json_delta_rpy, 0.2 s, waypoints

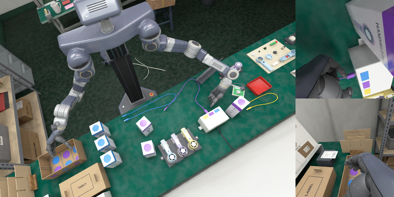R 427 -517 247, 71 -2 -71, -3 -100 0, 93, tips 15 -7 124, 21 101 125, 3 100 125, -13 101 122, -27 98 106. L 507 448 84, 44 -89 -15, 11 -11 99, 12, tips 15 -28 124, 15 -66 125, 7 -44 74, -10 -40 66, -21 -39 60. Base. Camera 766 -14 1111, -44 7 -90, 39 91 -12

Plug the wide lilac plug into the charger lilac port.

{"right": {"position": {"x": -0.2, "y": -0.2, "z": 0.0}, "thumb": {"thumb_x": 0.1, "thumb_y": -0.2, "thumb_z": 0.0}, "index": {"index_x": -0.1, "index_y": 0.0, "index_z": 0.0}, "middle": {"middle_x": 0.1, "middle_y": 0.3, "middle_z": 0.0}, "little": {"little_x": -0.5, "little_y": 2.7, "little_z": -1.1}}, "left": {"position": {"x": -1.1, "y": -2.3, "z": -0.3}, "rotation": {"roll": 3.4, "pitch": 0.5, "yaw": 0.0}, "grip": 0.12, "thumb": {"thumb_x": -0.2, "thumb_y": 0.3, "thumb_z": 0.1}, "index": {"index_x": 0.7, "index_y": 0.0, "index_z": 0.0}, "middle": {"middle_x": 0.0, "middle_y": -0.1, "middle_z": 0.0}, "ring": {"ring_x": 0.0, "ring_y": -0.2, "ring_z": -0.1}, "little": {"little_x": 0.6, "little_y": -0.1, "little_z": -0.3}}}
